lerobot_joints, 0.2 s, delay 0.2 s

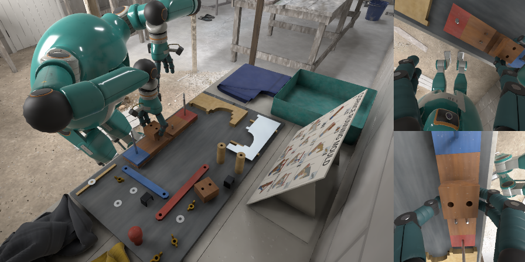R joints 111 85 -79 136 -82 82 100, 371 -215 90, -1 -1 -100, -91 41 1, 49, tips 0 -33 145, 12 34 146, -12 34 146. L joints 129 33 -66 104 -72 97 12, 366 -63 209, 0 0 -100, 0 -100 0, 126, tips 0 75 145, 12 -74 147, -12 -74 147. Torso joints 380. Base. Camera 689 -826 686, -19 72 -67, 97 24 -2
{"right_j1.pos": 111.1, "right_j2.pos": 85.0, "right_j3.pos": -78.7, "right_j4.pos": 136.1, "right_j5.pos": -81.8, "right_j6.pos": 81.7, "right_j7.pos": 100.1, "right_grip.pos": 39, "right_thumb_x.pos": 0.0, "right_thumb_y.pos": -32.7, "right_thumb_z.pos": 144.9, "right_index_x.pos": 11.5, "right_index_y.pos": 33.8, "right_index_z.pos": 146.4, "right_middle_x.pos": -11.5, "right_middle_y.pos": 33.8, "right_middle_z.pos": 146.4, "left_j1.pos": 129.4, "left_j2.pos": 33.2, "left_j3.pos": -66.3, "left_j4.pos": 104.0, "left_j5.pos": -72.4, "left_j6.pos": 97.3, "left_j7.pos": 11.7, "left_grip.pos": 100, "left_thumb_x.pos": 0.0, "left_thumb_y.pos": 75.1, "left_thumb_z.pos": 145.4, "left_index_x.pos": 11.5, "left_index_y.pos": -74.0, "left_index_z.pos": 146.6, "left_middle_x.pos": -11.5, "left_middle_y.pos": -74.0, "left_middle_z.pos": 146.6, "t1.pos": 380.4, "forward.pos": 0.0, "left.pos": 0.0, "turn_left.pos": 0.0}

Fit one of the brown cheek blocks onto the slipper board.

{"right_j1.pos": 109.9, "right_j2.pos": 84.6, "right_j3.pos": -79.2, "right_j4.pos": 136.2, "right_j5.pos": -83.4, "right_j6.pos": 80.9, "right_j7.pos": 100.0, "right_grip.pos": 27, "right_thumb_x.pos": 0.0, "right_thumb_y.pos": -1.7, "right_thumb_z.pos": 133.9, "right_index_x.pos": 11.5, "right_index_y.pos": 6.4, "right_index_z.pos": 139.0, "right_middle_x.pos": -11.5, "right_middle_y.pos": 6.3, "right_middle_z.pos": 139.0, "left_j1.pos": 129.4, "left_j2.pos": 33.2, "left_j3.pos": -66.3, "left_j4.pos": 104.0, "left_j5.pos": -72.4, "left_j6.pos": 97.3, "left_j7.pos": 11.7, "left_grip.pos": 100, "left_thumb_x.pos": 0.0, "left_thumb_y.pos": 75.1, "left_thumb_z.pos": 145.4, "left_index_x.pos": 11.5, "left_index_y.pos": -74.0, "left_index_z.pos": 146.6, "left_middle_x.pos": -11.5, "left_middle_y.pos": -74.0, "left_middle_z.pos": 146.6, "t1.pos": 380.5, "forward.pos": 0.0, "left.pos": 0.0, "turn_left.pos": 0.0}
